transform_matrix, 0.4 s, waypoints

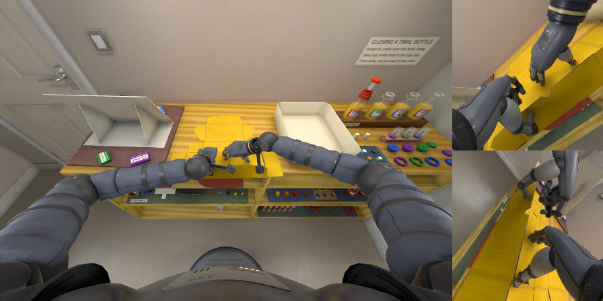R 548 -50 854, 27 -2 -96, 15 99 2, 93, tips 13 -8 124, 19 101 125, 4 99 125, -13 103 122, -28 101 104. L 496 55 892, 15 -2 -99, -98 12 -15, 29, tips 17 -16 107, 16 -77 107, 6 -44 75, -10 -40 66, -22 -39 60. Base. Head 0 52. Camera 120 0 1461, 62 0 -78, 0 -100 0
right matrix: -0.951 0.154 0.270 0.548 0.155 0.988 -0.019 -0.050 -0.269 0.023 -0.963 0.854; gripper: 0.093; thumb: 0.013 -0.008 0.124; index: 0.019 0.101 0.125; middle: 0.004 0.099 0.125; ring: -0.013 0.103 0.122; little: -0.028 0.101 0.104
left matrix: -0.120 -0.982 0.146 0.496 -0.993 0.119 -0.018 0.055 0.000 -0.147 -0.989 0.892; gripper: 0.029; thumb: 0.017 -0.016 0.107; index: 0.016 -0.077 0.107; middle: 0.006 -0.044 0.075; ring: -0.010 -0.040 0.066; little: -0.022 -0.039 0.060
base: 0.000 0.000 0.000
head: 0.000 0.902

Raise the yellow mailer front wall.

right matrix: -0.954 0.155 0.256 0.549 0.151 0.988 -0.037 -0.052 -0.259 0.003 -0.966 0.839; gripper: 0.078; thumb: 0.015 -0.003 0.126; index: 0.021 0.099 0.126; middle: 0.004 0.100 0.126; ring: -0.012 0.102 0.122
left matrix: -0.121 -0.989 0.089 0.526 -0.993 0.121 -0.007 0.056 -0.004 -0.090 -0.996 0.871; gripper: 0.027; thumb: 0.016 -0.018 0.106; index: 0.016 -0.078 0.108; middle: 0.006 -0.043 0.074; ring: -0.010 -0.040 0.065; little: -0.021 -0.039 0.059
head: 0.002 0.901
